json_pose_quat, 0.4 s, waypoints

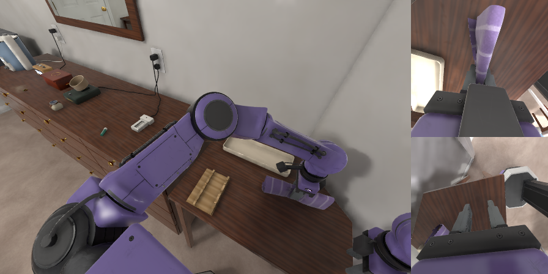R 401 -225 91, 0 0 -100, -100 -3 0, 38. L 529 -52 69, 1 1 -100, -98 -21 -1, 19. Base. Camera 117 46 631, 58 41 -71, 57 -82 0
{"right": {"position": [0.401, -0.225, 0.091], "rotation": [0.000, 0.719, -0.695, 0.002], "gripper": 0.038}, "left": {"position": [0.529, -0.052, 0.069], "rotation": [0.004, -0.777, 0.630, 0.000], "gripper": 0.019}, "base": [0.000, 0.000, 0.000]}

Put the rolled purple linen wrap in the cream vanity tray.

{"left": {"position": [0.549, -0.013, 0.083], "rotation": [0.002, -0.928, 0.373, -0.003], "gripper": 0.011}}
